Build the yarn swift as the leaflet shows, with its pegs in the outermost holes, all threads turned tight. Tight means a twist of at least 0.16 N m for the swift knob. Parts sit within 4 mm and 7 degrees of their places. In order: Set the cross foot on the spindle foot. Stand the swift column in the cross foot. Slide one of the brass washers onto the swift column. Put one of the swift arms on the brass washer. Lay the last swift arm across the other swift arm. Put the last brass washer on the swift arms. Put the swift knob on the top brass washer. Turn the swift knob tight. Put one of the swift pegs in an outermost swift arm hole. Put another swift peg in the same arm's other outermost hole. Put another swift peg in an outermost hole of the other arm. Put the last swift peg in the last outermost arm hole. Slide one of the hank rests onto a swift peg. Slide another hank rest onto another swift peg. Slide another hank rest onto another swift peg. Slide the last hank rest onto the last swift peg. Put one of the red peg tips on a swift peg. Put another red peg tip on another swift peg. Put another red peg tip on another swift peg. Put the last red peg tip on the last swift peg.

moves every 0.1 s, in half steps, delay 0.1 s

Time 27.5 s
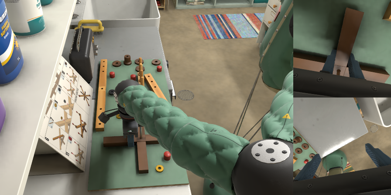C541 R499628597500600500524500597110e609569660 L486689407499600501492499600029e547589306

hold
hold
L502496501
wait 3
L503486500
L503470503
L503446508
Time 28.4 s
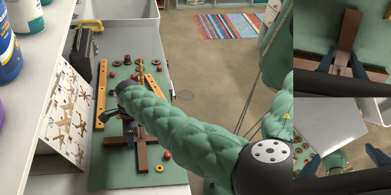C541 R499628597500600500524500597110e609569660 L486689407500600501492499600042e548588305

L501432520e488476508
L499434550e460470531
L497452580e430474556
L497476601e413478572
L496488611e405478584
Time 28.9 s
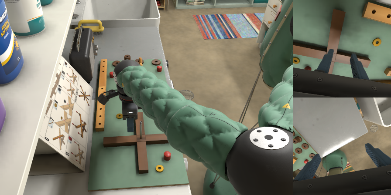C541 R499628597500600500525500597110e609569660 L485675417499600501492499600042e543584309

L496498614e403482596
L496500614500500500503e406488601
L498500612e413492602
L498498612e419494605
L496500614e422498610
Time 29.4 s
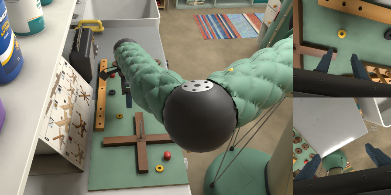C541 R499628597500600500524500597110e609569660 L483675442500600500492500600045e521579331

L496500611e431504607
L496500611e436504609
L496500614e441504613
L495500612e447504615
L494500609e453510611
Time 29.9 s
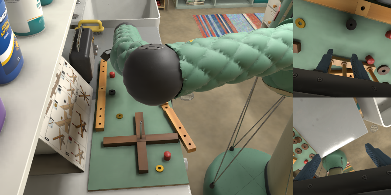C541 R499628597500600500524500597110e609568660 L481675476500600500492500600045e503577358

L496500611e458510615
L496500611
L497502609500502500500
L496500608e474518615
L496498605e479516612
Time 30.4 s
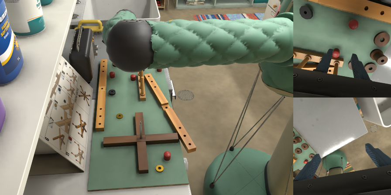C541 R499628598500600500524500597110e609569660 L479676505500600500493500600045e493579386

L495500597e485516602
L498500578
L498498562
L498496541
L500498524
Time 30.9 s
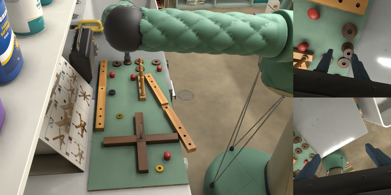C541 R499628598500600500524500597110e609569660 L478677528500600499493501600045e490581409

L501498508
hold
hold
hold
hold
hold
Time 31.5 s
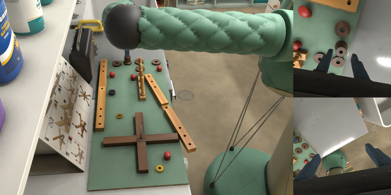C541 R499628597500600500525500597110e609569660 L478677532500600500493500600045e489581412

L501498493
hold
hold
hold
L501504498
L503512497
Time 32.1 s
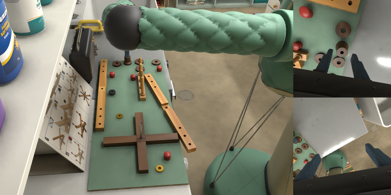C541 R499628597500600500524500597110e609569660 L477677531500600500493500600045e489582411

L503520497
L503524497e498520514
L503520497
L501512498
hold
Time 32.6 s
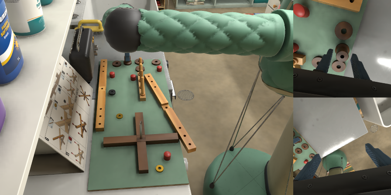C541 R499628597500600500524500597110e609568660 L478683531500600500493500600045e489584412

hold
L501496498502500501460
L503496497500500500460
L503496497500500500460
hold
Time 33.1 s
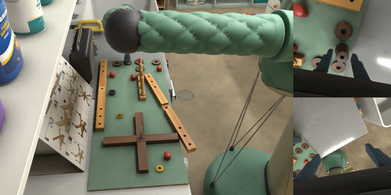C541 R499628597500600500524500597110e609568660 L478683531500600500493500600034e489584412

L501498498500500500471
hold
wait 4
L500484497
L501468496
L502440494
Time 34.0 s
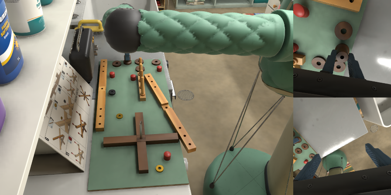C541 R499628597500600500524500597110e609568660 L477682531500600500493500600028e489584412

L505420486e503466487
L507410458e506456466
L510412431e510458434
L512430407e513470418
L514444393e518478404
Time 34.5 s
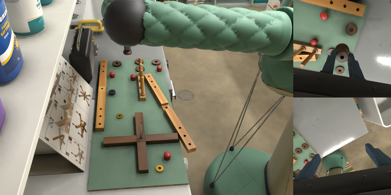C541 R499628597500600500524500597110e609568660 L479662522499600500493500600028e491573402

L515458386e522486399
L516466384e526490398
L516472384e530496399
L516476381e536500396
L516480381e540504397
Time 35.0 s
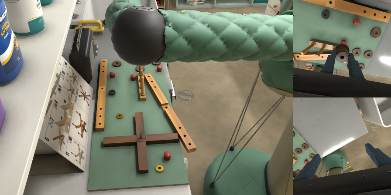C541 R499628597500600500525500597110e609568660 L483653492499600500493500600028e499567373

L516484381e544508398
L516488381e550510397
L516488381e556512400
L516490381e561516400
L516490381e566520404
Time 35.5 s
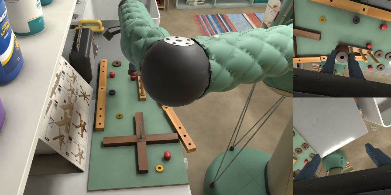C541 R499628597500600500524500597110e609569660 L487649462500600500493500600028e513568344

L516492381e572524403
L516494381e577524406
L515496383e581528411
L516498384e584534417
L517504387e584532425
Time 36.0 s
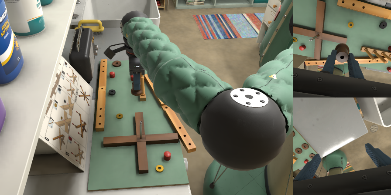C541 R499628597500600500524500597110e609569660 L492648431500600500493500600028e535574317

L516510394
L513518416
L510522437
L506522463
L503518484
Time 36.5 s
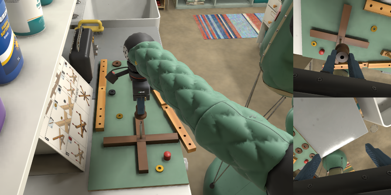C541 R499628597500600500525500597110e609569660 L495653408500600500493500600028e557583300

hold
hold
hold
hold
L503498500
hold
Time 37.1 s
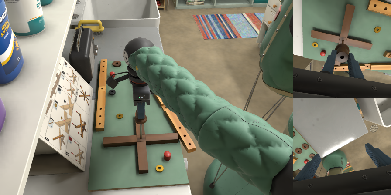C541 R499628597500600500524500597110e609569660 L495655407500600500493500600028e559584299

L503498503
hold
hold
L503496503
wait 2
L502504501
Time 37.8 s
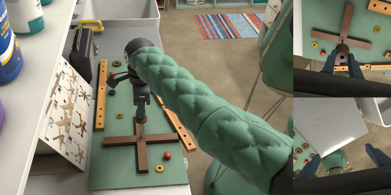C541 R499628597500600500524500597110e609569660 L495655408500600500493500600028e558584299

L503512503502500501500
L503518503
L503518503
L502520501
L503522500
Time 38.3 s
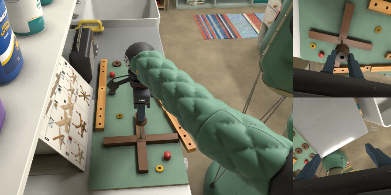C541 R499628597500600500524500597110e609569660 L495658408499600501493499600028e558585299

L503528500
L503536500e480498514
L502548501
L502552501
L503550500
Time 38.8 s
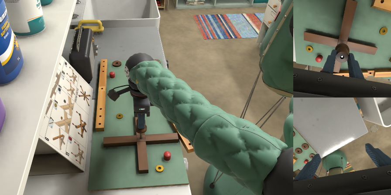C541 R499628597500600500524500597110e609569660 L495668408500600500493500600028e556586300

L503540500
L504528501
L503514503
L502504501
hold
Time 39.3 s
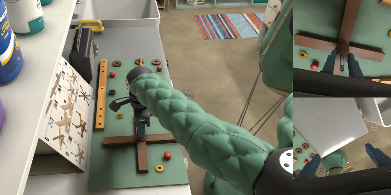C541 R499628597500600500524500597110e609569660 L495678408500600500493500600028e554588301

hold
L503498500500500500514
hold
hold
hold
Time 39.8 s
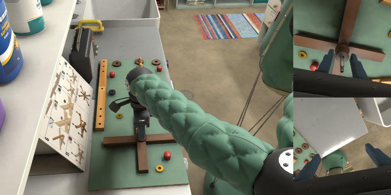C541 R499628597500600500524500597110e609569660 L495678408500600501493499600042e554588301

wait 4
L502494501
hold
hold
hold
L504486501
L504472501
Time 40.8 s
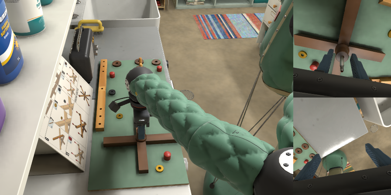C541 R499628597500600500524500597110e609569660 L495678408500600501493499600042e554588301

L503448500
L502430501e499478502
L498418506
L494422513
L482448532
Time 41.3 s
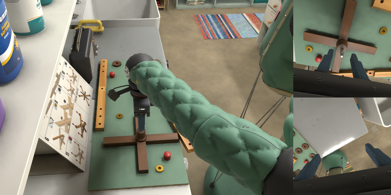C541 R499628597500600500524500597110e609568660 L495665408499600501493499600042e557585300

L468474555498500499497
L455504572
L449524583e399478579
L449540583e401484586
L454548577
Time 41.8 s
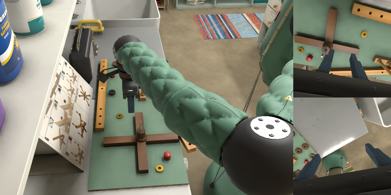C541 R499628597500600500525500597110e609569660 L487660420501600500493500600039e540580312

L459560568
L467562553
L480560535
L490552521e467518535
L496536507e478510526
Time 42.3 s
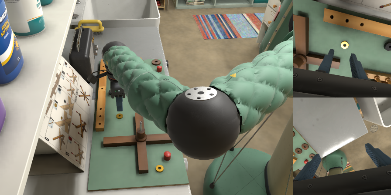C541 R499628597500600500524500597110e609569660 L475676438501600500493500600039e523582328

L499520502e486512517
L501508498e489508512
hold
hold
L503500500
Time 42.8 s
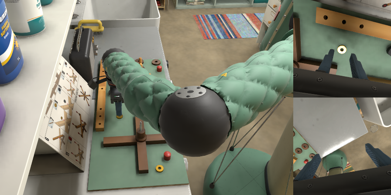C541 R499628597500600500525500597110e609568660 L474682439500600500493500600039e521583330

hold
hold
hold
L501498498
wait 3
L501506498
L501516498
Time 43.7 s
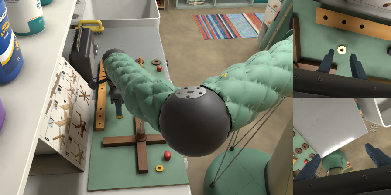C541 R499628597500600500524500597110e609568660 L474682439500600500493500600039e521583330

L503526500
L503530500
L503524500
L503516500
L501506498
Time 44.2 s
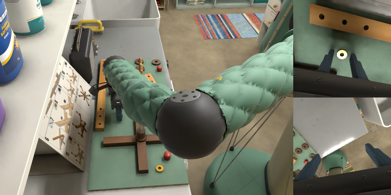C541 R499628597500600500524500597110e609568660 L474689439500600500493500600039e520586331

hold
hold
L503496500500500500461
hold
hold
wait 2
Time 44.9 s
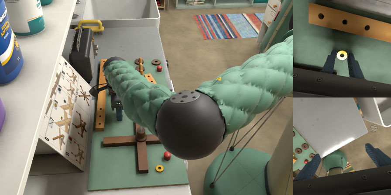C541 R499628597500600500524500597110e609568660 L474690439500600500493500600025e520587331

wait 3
L501484498
L503468497
L505440494e504478498
L511418488e512470489
L518400476e527468473
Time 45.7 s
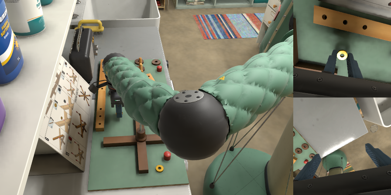C541 R499628597500600500524500597110e609569660 L474684439500600500493500600024e521584329

L527400460500500500500e539470462
L543418436
L553440421
L559464411
L558484413
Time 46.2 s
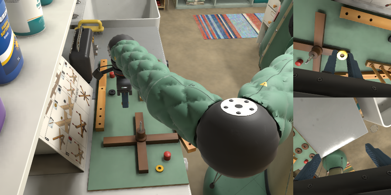C541 R499628597500600500524500597110e609569660 L483662426499600500493499600024e537579315

L550496424
L541500441e553514464
L527502463
L517504480
L508502491
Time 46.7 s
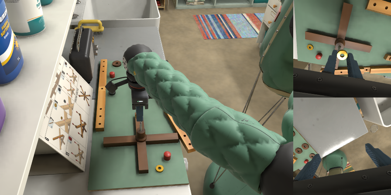C541 R499628597500600500525500597110e609569660 L494661409500600501493499600024e556584301

L504498498
hold
hold
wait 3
L502496504
hold
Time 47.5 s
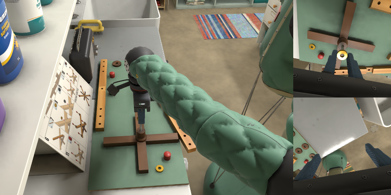C541 R499628597500600500524500597110e609569660 L495662408500600500493500600024e558585300

hold
hold
L503504500
L504512498
L503520500
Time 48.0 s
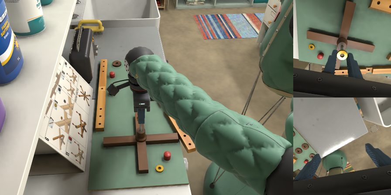C541 R499628597500600500524500597110e609569660 L495662408500600500493500600024e557585300

L503522500
L502522501
L502524501
L502530501
L503532500
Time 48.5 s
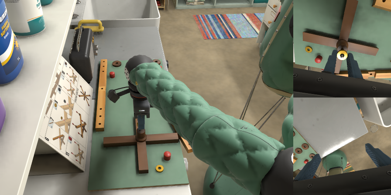C541 R499628597500600500524500597110e609569660 L495669408500600500493500600024e556586300

L503526500
L503516500
L503508500
hold
hold
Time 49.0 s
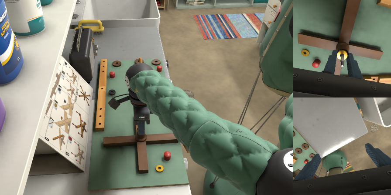C541 R499628597500600500524500597110e609569660 L495675408500600500493500600024e555588301

hold
L504496501499500502513
hold
L502496501500500500500
hold
hold
